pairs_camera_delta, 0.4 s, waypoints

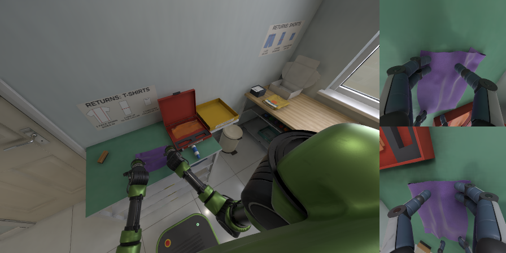R -138 206 896, -17 36 92, 36 89 -29, 45, tips 0 -32 145, 12 30 146, -12 31 147. L -318 273 836, -18 36 92, -47 -85 24, 45, tips 0 32 146, 12 -30 146, -12 -30 147. Base. Camera 1615, 0 -66 -75

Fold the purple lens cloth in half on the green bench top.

R: position x=-5 y=-23 z=-14 rotation rx=-4.2 ry=+1.2 rz=-1.0 grip=-5 thumb thumb_x=+0 thumb_y=+3 thumb_z=-1 index index_x=+0 index_y=-1 index_z=-1 middle middle_x=+0 middle_y=-2 middle_z=-1 | L: position x=-5 y=-23 z=-14 rotation rx=-4.2 ry=+1.2 rz=-1.8 grip=-5 thumb thumb_x=+0 thumb_y=-3 thumb_z=-1 index index_x=+0 index_y=+1 index_z=-1 middle middle_x=+0 middle_y=+3 middle_z=+0 | base forward=+0 left=+0 turn_left=+0.0
